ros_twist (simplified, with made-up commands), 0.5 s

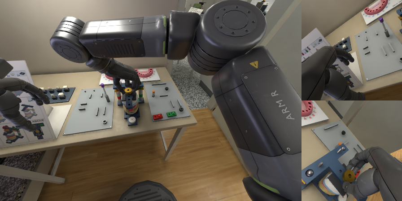R 500 3 971, 0 -1 -100, 31 -95 0, 24, tips 16 27 124, 24 67 126, 6 66 125, -10 43 56, -22 42 50. L 394 248 1013, 1 0 -100, -99 -17 -1, 74, tips 15 -2 124, 24 -91 126, 7 -92 125, -10 -40 66, -21 -39 59. Base. Camera 173 -15 1246, 67 -16 -72, -20 -98 4

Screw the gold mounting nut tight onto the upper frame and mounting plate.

right_twist: {linear: {x: -0.001, y: -0.002, z: 0.001}, angular: {x: 0.01, y: 0.00, z: 1.62}}
right_gripper: {position: 0.029}
right_thumb: {thumb_x: 0.000, thumb_y: -0.005, thumb_z: 0.000}
right_index: {index_x: 0.000, index_y: 0.006, index_z: 0.000}
right_middle: {middle_x: 0.000, middle_y: 0.007, middle_z: 0.000}
right_ring: {ring_x: 0.000, ring_y: 0.000, ring_z: 0.000}
right_little: {little_x: 0.000, little_y: 0.000, little_z: 0.000}
left_twist: {linear: {x: -0.001, y: 0.000, z: 0.000}, angular: {x: 0.00, y: 0.00, z: 0.00}}
left_gripper: {position: 0.075}
left_thumb: {thumb_x: 0.000, thumb_y: 0.000, thumb_z: 0.000}
left_index: {index_x: 0.000, index_y: 0.000, index_z: 0.000}
left_middle: {middle_x: 0.000, middle_y: 0.000, middle_z: 0.000}
left_ring: {ring_x: 0.000, ring_y: 0.000, ring_z: 0.000}
left_little: {little_x: 0.000, little_y: 0.000, little_z: 0.000}
cmd_vel: {linear: {x: 0.000, y: 0.000}, angular: {z: 0.000}}
